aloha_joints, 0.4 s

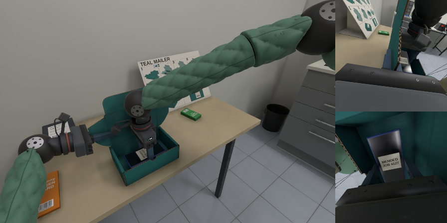R joints 119 2 -126 82 127 -64 150, 811 163 44, 0 0 -100, 100 3 0, 70. L joints 56 45 -39 84 133 -71 115, 883 254 127, 4 -98 -17, -100 -4 0, 3. Torso joints 466. Base. Camera 385 313 504, 73 -43 -54, -52 -85 -2
[0.980, 0.791, -0.688, 1.464, 2.328, -1.232, 2.013, 0.02, 2.069, 0.036, -2.198, 1.428, 2.210, -1.125, 2.619, 0.63, 0.466, 0.000, 0.000, 0.000]

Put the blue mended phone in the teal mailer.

[0.978, 0.792, -0.688, 1.465, 2.328, -1.230, 2.012, 0.00, 2.045, 0.029, -2.217, 1.435, 2.191, -1.086, 2.628, 0.77, 0.467, 0.000, 0.000, 0.000]
